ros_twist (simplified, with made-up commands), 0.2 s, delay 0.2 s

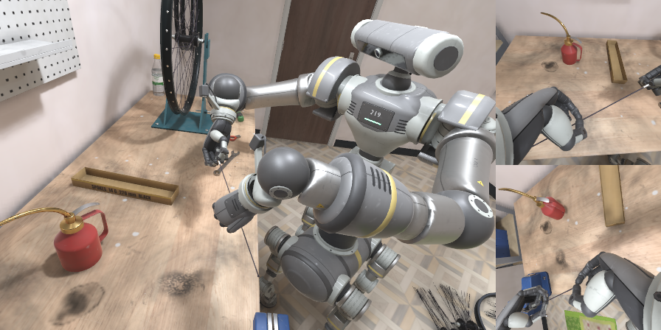R 599 -167 1082, 39 89 -24, 31 -37 -88, 0, tips 15 31 90, 16 45 91, 6 37 55, -8 34 50, -18 34 45. L 644 -54 1045, -59 -32 -74, -79 42 45, 0, tips 15 -33 90, 16 -43 92, 6 -37 57, -8 -34 51, -18 -34 47. Camera 938 215 1413, -64 -55 -54, -71 69 13

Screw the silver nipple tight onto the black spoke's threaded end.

right_twist: {linear: {x: -0.001, y: 0.003, z: 0.001}, angular: {x: 0.17, y: 0.44, z: -0.11}}
right_gripper: {position: 0.000}
right_thumb: {thumb_x: 0.000, thumb_y: 0.000, thumb_z: 0.000}
right_index: {index_x: 0.000, index_y: 0.000, index_z: 0.000}
right_middle: {middle_x: 0.000, middle_y: 0.000, middle_z: 0.000}
right_ring: {ring_x: 0.000, ring_y: 0.000, ring_z: 0.000}
right_little: {little_x: 0.000, little_y: 0.000, little_z: 0.000}
left_twist: {linear: {x: 0.000, y: 0.000, z: 0.000}, angular: {x: 0.00, y: 0.00, z: 0.00}}
left_gripper: {position: 0.000}
left_thumb: {thumb_x: 0.000, thumb_y: 0.000, thumb_z: 0.000}
left_index: {index_x: 0.000, index_y: 0.000, index_z: 0.000}
left_middle: {middle_x: 0.000, middle_y: 0.000, middle_z: 0.000}
left_ring: {ring_x: 0.000, ring_y: 0.000, ring_z: 0.000}
left_little: {little_x: 0.000, little_y: 0.000, little_z: 0.000}
